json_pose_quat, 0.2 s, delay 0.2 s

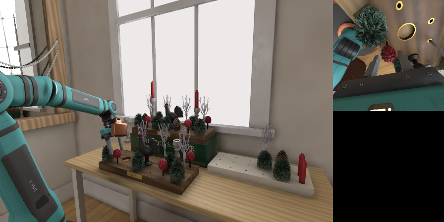R 388 62 112, -5 -34 -94, 99 -13 0, 51. Camera -162 -694 445, 78 60 -15, 61 -79 -2
{"arm": {"position": [0.388, 0.062, 0.112], "rotation": [0.114, 0.739, 0.651, -0.131], "gripper": 0.051}}

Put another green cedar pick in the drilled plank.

{"arm": {"position": [0.392, 0.056, 0.183], "rotation": [0.117, 0.737, 0.652, -0.132]}}
